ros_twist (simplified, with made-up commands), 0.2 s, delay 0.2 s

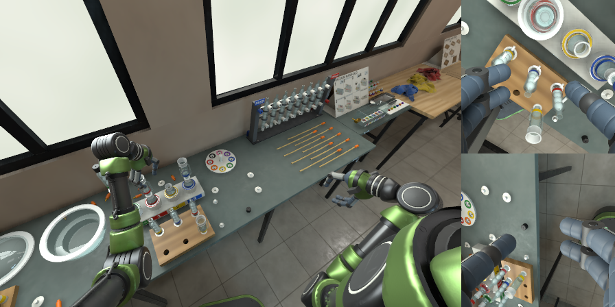R 391 -432 1109, 37 17 -91, -83 -38 -41, 41, tips 0 -29 145, 12 28 147, -12 28 147. L 600 227 1069, -5 7 -100, 79 -61 -8, 50, tips 0 34 145, 12 -33 147, -12 -33 146. Base. Camera 112 -15 1691, 66 -12 -74, -18 -98 0

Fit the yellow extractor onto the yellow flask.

right_twist: {linear: {x: -0.001, y: -0.002, z: 0.000}, angular: {x: 0.00, y: 0.00, z: 0.00}}
right_gripper: {position: 0.041}
right_thumb: {thumb_x: 0.000, thumb_y: 0.000, thumb_z: 0.000}
right_index: {index_x: 0.000, index_y: 0.000, index_z: 0.000}
right_middle: {middle_x: 0.000, middle_y: 0.000, middle_z: 0.000}
left_twist: {linear: {x: -0.161, y: -0.210, z: -0.090}, angular: {x: -0.07, y: 0.02, z: -0.17}}
left_gripper: {position: 0.051}
left_thumb: {thumb_x: 0.000, thumb_y: 0.000, thumb_z: 0.000}
left_index: {index_x: 0.000, index_y: 0.000, index_z: 0.000}
left_middle: {middle_x: 0.000, middle_y: 0.000, middle_z: 0.000}
cmd_vel: {linear: {x: 0.000, y: 0.000}, angular: {z: 0.00}}
